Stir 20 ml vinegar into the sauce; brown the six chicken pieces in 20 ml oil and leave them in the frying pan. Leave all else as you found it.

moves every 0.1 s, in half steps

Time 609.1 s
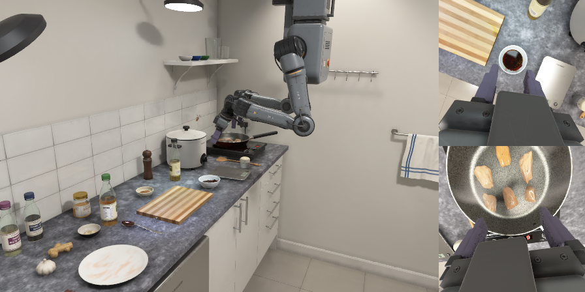C516 R533631825491599504542500591094e610584769 L497614667459591508520500598046e599584634

hold
hold
hold
hold
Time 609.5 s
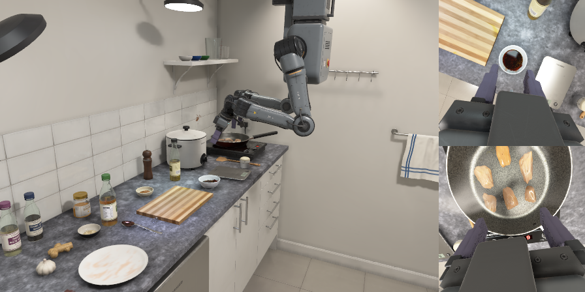C516 R533631825491599504542500591094e610584769 L497614667459591508520500598046e599584634

hold
hold
hold
hold
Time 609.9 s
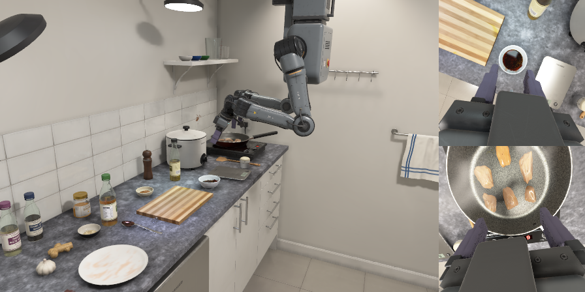C516 R533631825491599504542500591094e610584769 L497614667459591508520500598046e599584634

hold
hold
hold
hold
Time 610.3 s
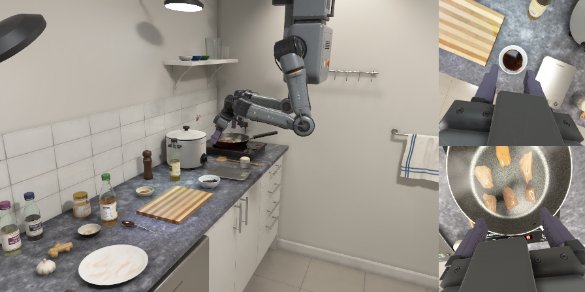C516 R533631825491599504542500591094e610584769 L497614667459591508520500598046e599584634

hold
hold
hold
hold
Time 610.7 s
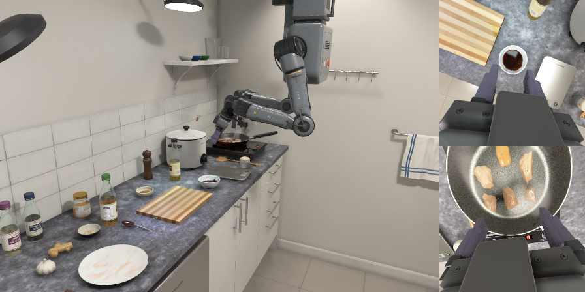C516 R533631825491599504542500591094e610584769 L497614667459591508520500598046e599584634

hold
hold
hold
hold
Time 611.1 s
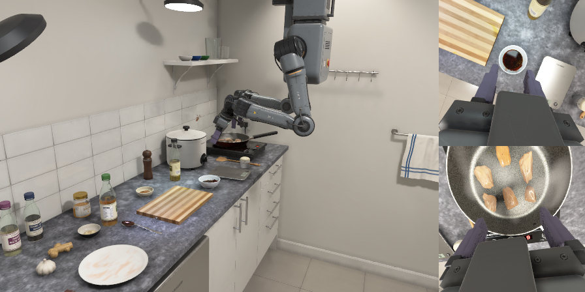C516 R533631825491599504542500591094e610584769 L497614667459591508520500598046e599584634

hold
hold
hold
hold
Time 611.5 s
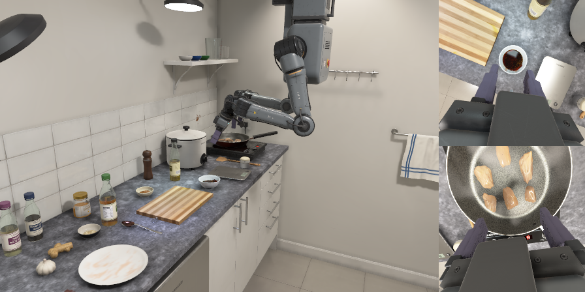C516 R533631825491599504542500591094e610584769 L497614667459591508520500598046e599584634

hold
hold
hold
hold
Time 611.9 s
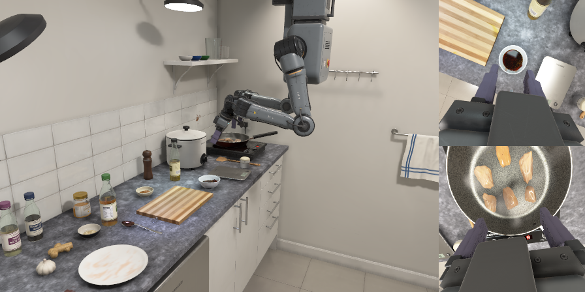C516 R533631825491599504542500591094e610584769 L497614667459591508520500598046e599584634

hold
hold
hold
hold
